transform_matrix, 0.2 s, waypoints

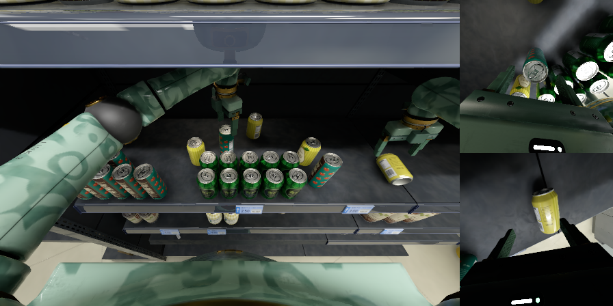R 439 -581 113, -12 -21 -97, -14 -96 23, 90. L 520 10 169, 0 0 -100, -86 -50 0, 83. Base. Head 0 50. Camera 89 0 525, 64 0 -77, 0 -100 0
right matrix: 0.982 -0.144 -0.120 0.439 -0.167 -0.963 -0.210 -0.581 -0.085 0.226 -0.970 0.113; gripper: 0.090
left matrix: 0.504 -0.864 -0.001 0.520 -0.864 -0.504 0.000 0.010 0.000 0.001 -1.000 0.169; gripper: 0.083
base: 0.000 0.000 0.000
head: 0.001 0.873

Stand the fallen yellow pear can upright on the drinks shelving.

right matrix: 0.980 -0.159 -0.121 0.435 -0.182 -0.959 -0.217 -0.620 -0.082 0.235 -0.969 0.104
left matrix: 0.504 -0.864 -0.001 0.519 -0.864 -0.504 0.000 0.010 -0.001 0.001 -1.000 0.169
head: -0.002 0.872
